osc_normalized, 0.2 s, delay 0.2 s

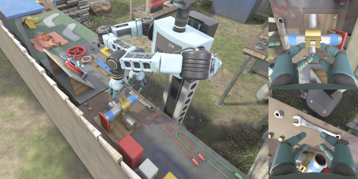R 299 -16 100, 2 6 -100, -56 83 4, 34, tips 19 -25 131, 19 25 131, -19 26 131, -19 -25 131. L 456 57 185, 0 1 -100, 98 18 0, 32, tips 19 23 130, 19 -25 131, -19 -7 126, -19 7 126. Base. Camera 714 557 809, -40 -57 -72, -83 55 2

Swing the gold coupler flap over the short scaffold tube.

[0.010, -0.093, -0.021, 0.025, -0.029, 0.219, 0.38, 0.000, 0.000, 0.000, 0.000, 0.000, 0.000, 0.000, 0.000, 0.000, 0.000, 0.000, 0.000, 0.008, -0.071, -0.087, 0.000, 0.000, 0.000, 0.69, 0.000, 0.000, 0.000, 0.000, 0.000, 0.000, 0.000, 0.000, 0.000, 0.000, 0.000, 0.000, 0.000, 0.000, 0.000]
